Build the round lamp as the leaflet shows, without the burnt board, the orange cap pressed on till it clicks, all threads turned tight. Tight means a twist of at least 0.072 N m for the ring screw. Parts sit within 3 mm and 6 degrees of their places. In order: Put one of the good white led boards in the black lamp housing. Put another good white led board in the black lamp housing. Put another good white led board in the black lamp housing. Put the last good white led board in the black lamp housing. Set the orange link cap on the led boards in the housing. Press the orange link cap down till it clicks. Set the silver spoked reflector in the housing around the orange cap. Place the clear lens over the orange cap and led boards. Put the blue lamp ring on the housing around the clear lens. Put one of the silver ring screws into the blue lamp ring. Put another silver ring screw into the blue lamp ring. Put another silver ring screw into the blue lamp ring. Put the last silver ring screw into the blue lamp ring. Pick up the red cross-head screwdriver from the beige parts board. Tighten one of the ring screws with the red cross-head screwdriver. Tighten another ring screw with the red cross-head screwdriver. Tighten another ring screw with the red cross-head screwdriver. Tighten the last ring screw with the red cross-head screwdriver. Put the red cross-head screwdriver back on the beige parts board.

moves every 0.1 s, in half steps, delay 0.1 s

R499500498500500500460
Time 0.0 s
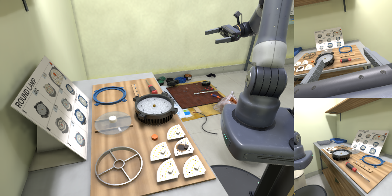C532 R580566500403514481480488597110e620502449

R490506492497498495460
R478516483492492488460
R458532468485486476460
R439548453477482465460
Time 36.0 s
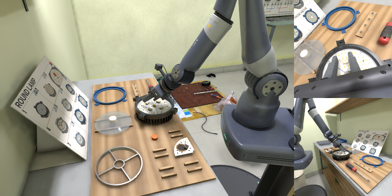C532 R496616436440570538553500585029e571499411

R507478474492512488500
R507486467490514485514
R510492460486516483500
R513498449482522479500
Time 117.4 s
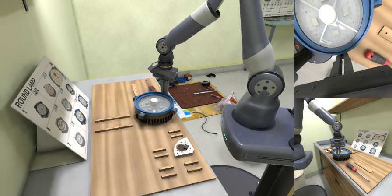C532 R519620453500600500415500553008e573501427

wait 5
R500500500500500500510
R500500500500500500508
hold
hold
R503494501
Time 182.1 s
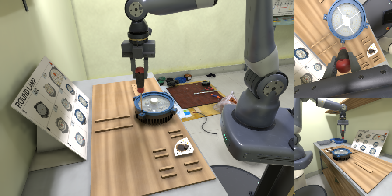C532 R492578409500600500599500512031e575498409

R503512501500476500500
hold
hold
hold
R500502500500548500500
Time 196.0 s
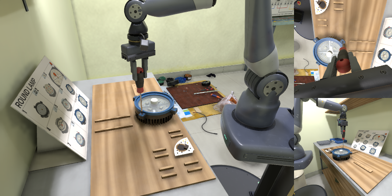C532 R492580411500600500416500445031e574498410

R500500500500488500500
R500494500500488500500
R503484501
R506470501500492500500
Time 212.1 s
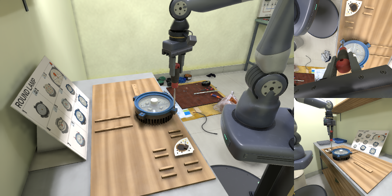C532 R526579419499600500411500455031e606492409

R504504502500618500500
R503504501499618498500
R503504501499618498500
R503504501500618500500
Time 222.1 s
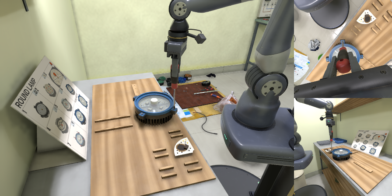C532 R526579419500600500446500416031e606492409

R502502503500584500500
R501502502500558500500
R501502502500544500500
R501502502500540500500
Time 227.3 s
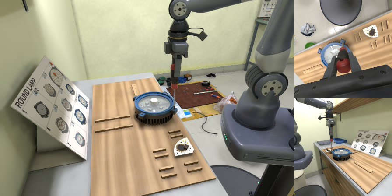C532 R526579418500600500512500401031e605492409

R501502502500544500500
R501504502500588500500
R500504504500604500500
R500504504500606500500
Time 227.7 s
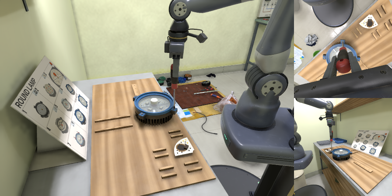C532 R526579419499600500463500407031e605492409

R502504503500608500500
R502504503500608500500
R502504503500606500500
R500500500500492500500
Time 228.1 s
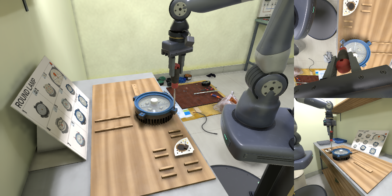C532 R526579419500600500408500460031e606492409

hold
hold
hold
hold
R501502502500532500500
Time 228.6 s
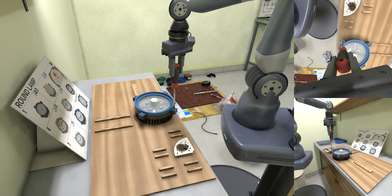C532 R526579419500600500419500441031e606492409

R502504503500560500500
R502504503499546498500
R501504502500518500500
hold
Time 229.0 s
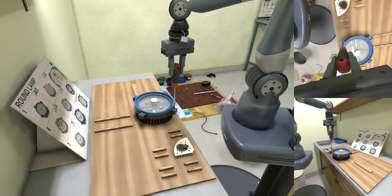C532 R526579419500600500406500466031e606492409

hold
R499502503500494500500
R498500501500488500500
R500494500500490500500
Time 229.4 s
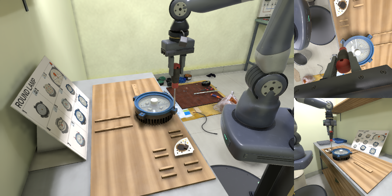C532 R526579419500600500407500463031e605492409

R501486502500494500500
R500476507500484500500
R498474511500470500500
R497478518500446500500
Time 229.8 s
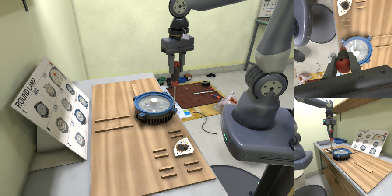C532 R526576420500600500412500453031e606492409

R496486524500428500500
R496492527500418500500
R494494528500418500500
R494496528500416500500
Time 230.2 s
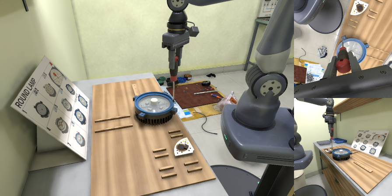C532 R525573425500600500448500415031e605492409

R496498527501416502500
R496498527501416502500
R496498527500416500500
R494500528500416500500
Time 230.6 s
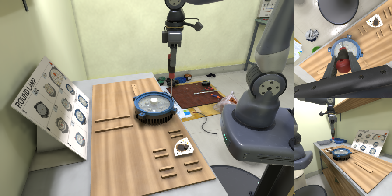C532 R523573430500600500508500400031e603492410

R494500528500418500500
R496500527501416502500
R496500527501418502500
R496500527500416500500
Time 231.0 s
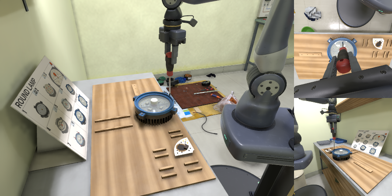C532 R522573436500600500564500423031e600492411

R496500527500416500500
R496498527501418502500
R496498527501416502500
R496500527502416499500
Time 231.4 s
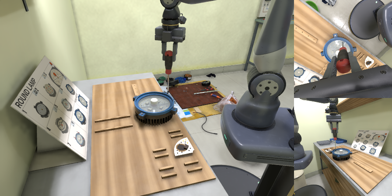C532 R521573442500600500597500476031e598492413

R496502527500416500500
R494502528500416500500
R496502527501418502500
R495504525501418502500
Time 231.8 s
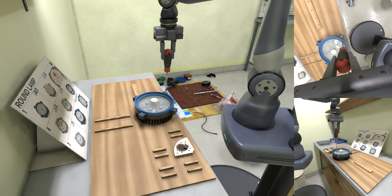C532 R520574448500600500593500537031e595493415

R496506524500422500500
R497510518500442500500
R498512511500464500500
R500508504500484500500
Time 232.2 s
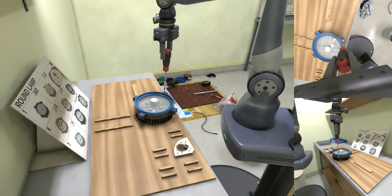C532 R519576452500600500564500577031e592493417

R501502502
hold
hold
R503502501
R506506501
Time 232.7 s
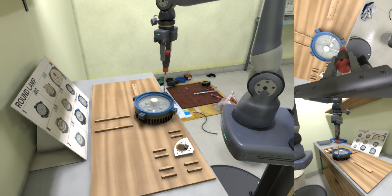C532 R518576452500600500561500579031e592493417

R506512501
R503514501500506500500
R500510500500544500500
R499506498499588498500
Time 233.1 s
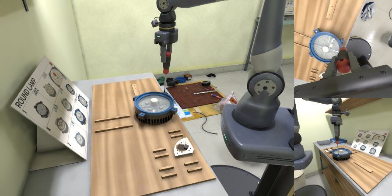C532 R519578453500600500566500576031e592493417

R499506498499608498500
R499506498500612500500
R500506500500612500500
R498506501498612501500
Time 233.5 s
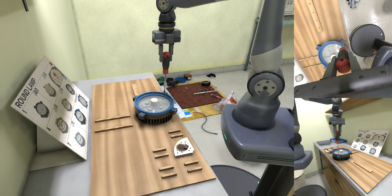C532 R519578452500600500600500507031e592493417

R498506501498614501500
R498506501499614498500
R498506501499614498500
R498506501500614500500
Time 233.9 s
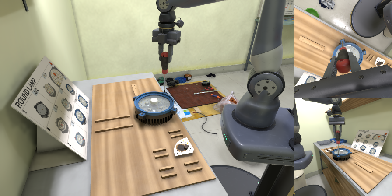C532 R518579453499600500572500431031e591493417

R498506501500614500500
R499506503500614500500
R499506503500612500500
R500506504500614500500
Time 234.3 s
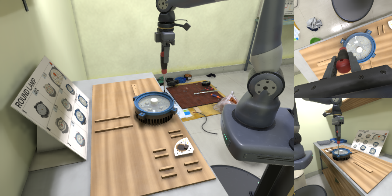C532 R518579453499600500497500400031e591494417

R502506503500614500500
R502506503500614500500
R501506502500614500500
R501506502500612500500
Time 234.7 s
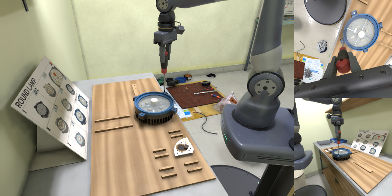C532 R518579453499600501423500436031e591494417

R504506502500612500500
R504506502500614500500
R503506501500612500500
R503506501499612498500
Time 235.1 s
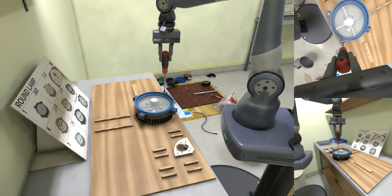C532 R518579454500600501401500513031e591493417

R503506501499612498500
R503506498500614500500
R503506498500614500500
R503504498500612500500
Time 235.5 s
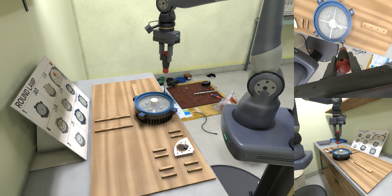C532 R519579453500600500443500582031e591493417

R502504499499614498500
R501502497499604498500
R502496499500558500500
R502490499500502500500
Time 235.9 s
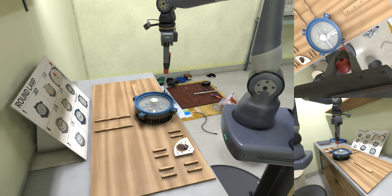C532 R519579453500600500516500599031e592493417

R501490502500448500500
R499496503500408500500
R499498503500390500500
R498498501500388500500
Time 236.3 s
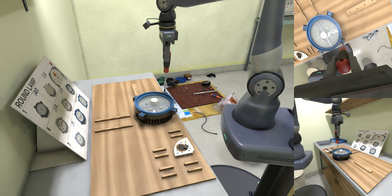C532 R519578453501600500470500595031e592493417

R498500501501390502500
R498500501501386502500
R498498501500386500500
R498498501500388500500
